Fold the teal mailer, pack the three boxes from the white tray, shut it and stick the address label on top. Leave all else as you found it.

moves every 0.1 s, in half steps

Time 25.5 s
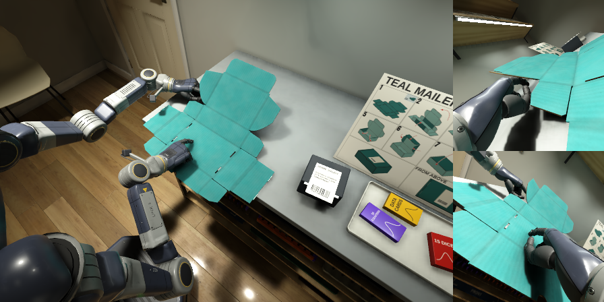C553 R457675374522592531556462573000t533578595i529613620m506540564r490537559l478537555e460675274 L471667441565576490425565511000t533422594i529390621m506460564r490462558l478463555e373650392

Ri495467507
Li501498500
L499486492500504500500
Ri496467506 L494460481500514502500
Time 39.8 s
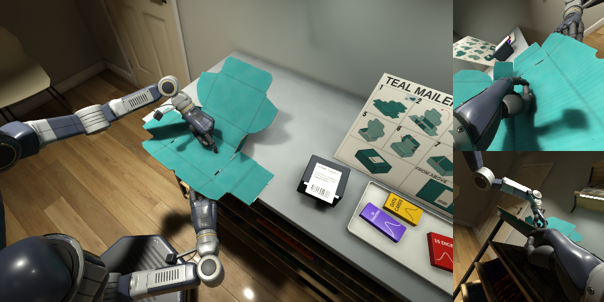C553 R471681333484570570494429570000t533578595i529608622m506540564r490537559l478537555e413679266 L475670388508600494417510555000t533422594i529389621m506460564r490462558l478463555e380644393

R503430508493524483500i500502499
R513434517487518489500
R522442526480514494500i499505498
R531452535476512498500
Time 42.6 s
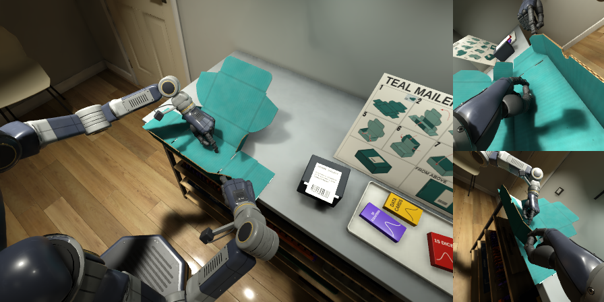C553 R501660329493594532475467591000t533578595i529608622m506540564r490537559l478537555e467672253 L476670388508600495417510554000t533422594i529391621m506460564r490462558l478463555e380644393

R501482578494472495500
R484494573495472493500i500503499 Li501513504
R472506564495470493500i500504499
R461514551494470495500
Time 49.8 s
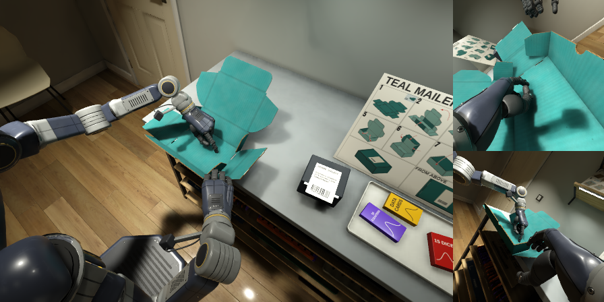C553 R484646326497588547500453588062t515509624i521586625m504585625r487586622l472586609e456677253 L476670388508600495417510554000t533422594i529390621m506460564r490462558l478463555e380644393

R418468585482542500500t500505500i500498500m501500500r500497500e572474528
R423494594484540501500t500501500i500498500m500499500r500498500
R427514598484540501500t500507500i500496500m500497500r500499500
R435528597486538501500t500499500i500499500m500498500
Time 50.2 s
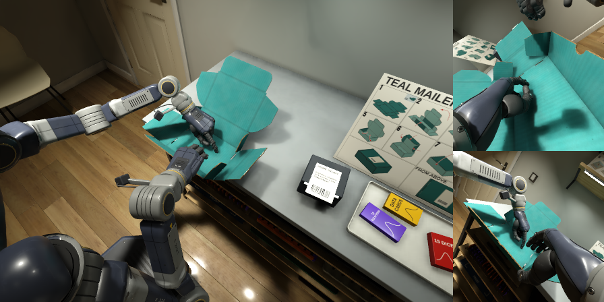C553 R468643345509594533528466590055t515513624i521582625m504583625r487584622l472585609e473669266 L476670388508600495417510554000t533422594i529390621m506460564r490462558l478463555e380644394

R458552567492524499500
R487572533i500501500
R516568525500502500500e454532458
R533550537
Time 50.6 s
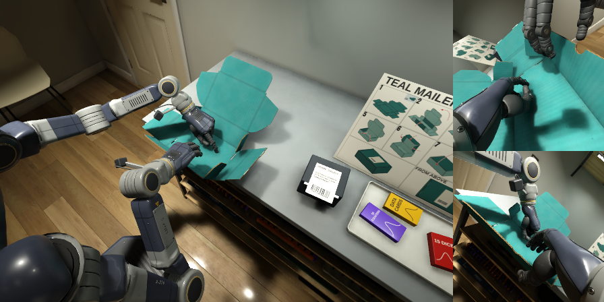C553 R464656356513595528538469587055t515512624i521582625m504582625r487583622l472585609e467672269 L476670388508600495417510555000t533422594i528390621m506460564r490462558l478463555e380644394

R540542546
R538542544
R525548530
R515552515
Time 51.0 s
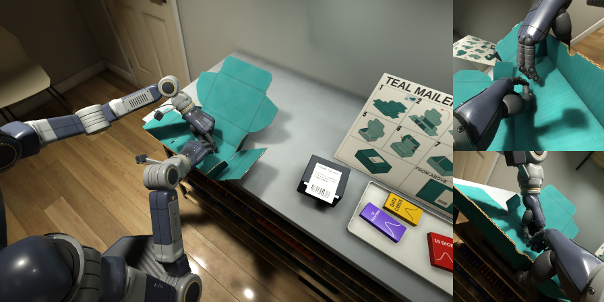C553 R471666365513595528538469587056t515511624i521582625m504582625r487583621l472585609e465674267 L476670388508600494417510555000t533422594i529390621m506460564r490462558l478463555e380644394

R504542504
R498526496 L494514497
R496518496 L496486498
L496450502e513462517
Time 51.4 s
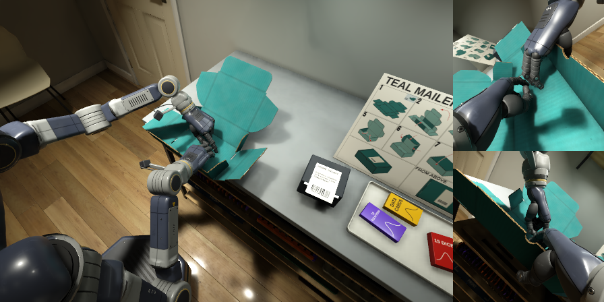C553 R472670365514594530537467587058t515511624i521583625m504584624r487583622l472585609e459676263 L475670388507600495417509554000t533422594i528391621m506460564r490462558l478463555e380643394

L472430522502496502500i501508502e486466525
L438432543498490498500i500493498e454486524
Ri500498500m500497502 L417442557494488495500i500490497e434502520
L406452560493486493500i499490497e426508516
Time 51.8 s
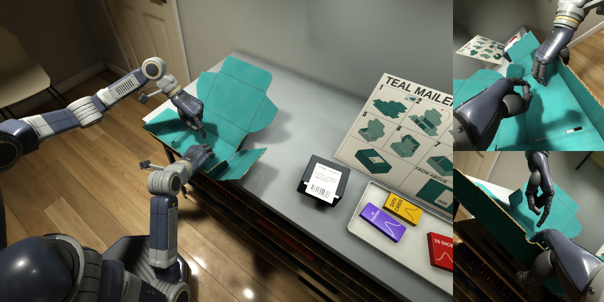C553 R472670365514594531537466586058t515511624i521583625m504584624r487583622l472585609e458677263 L467656394507600495414509551000t533422594i529398624m506460564r490462558l478463555e372640399

Rm500496502 L399466557493486493500e417518507
Ri500498500 L391480551493486493500e414526496
L386494542493486493500
L383504534490486495500
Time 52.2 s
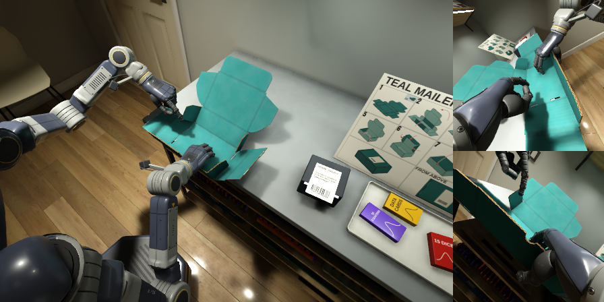C553 R472670365514594531537466586057t515511624i521582625m504584625r487583622l472585609e458677263 L441650407515598491410517539000t533422594i528391621m506460564r490462558l478463555e353646398

Rm500496501 L381512528490486495500
L382518520493486493500
L395530487493486493500e430556432
Rm500495501 L410546450493486493500e442570407
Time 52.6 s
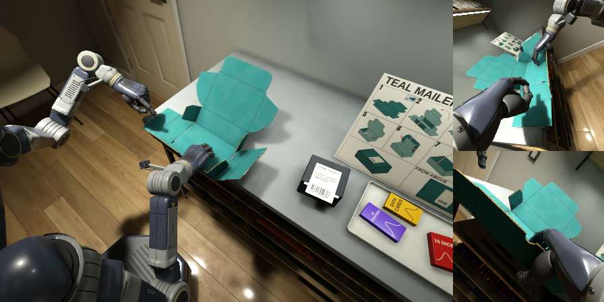C553 R472670365514594531537466586056t515511624i521582625m504583625r487583622l472585609e458677263 L418653411521597487407524529000t533422594i528391621m506460564r490462558l478463555e336657386

L424556423492486495500e462582382
L437556416492488495500e487578370
Ri501500500m501495501 L465536443494492497500e502548412
Rt499500500 L490512477
